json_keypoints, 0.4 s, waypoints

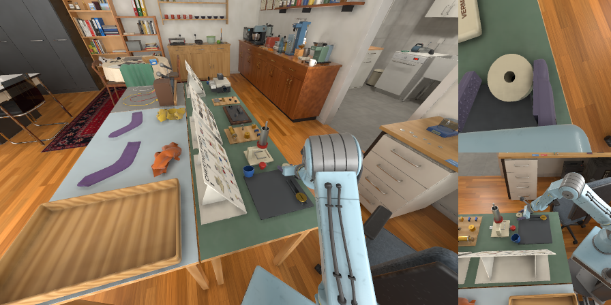R 659 234 826, 65 53 -55, 63 -78 -1, 60. Base. Camera 12 228 1425, 64 39 -67, 52 -86 0
{"arm": {"points": [581.6, 170.4, 891.2, 634.0, 265.4, 826.1, 684.7, 203.0, 825.4]}, "base": [0.0, 0.0, 0.000]}

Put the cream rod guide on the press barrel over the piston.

{"arm": {"points": [581.4, 170.3, 891.4, 647.2, 248.7, 825.9, 671.0, 219.3, 825.6]}, "base": [0.1, 0.0, 0.000]}
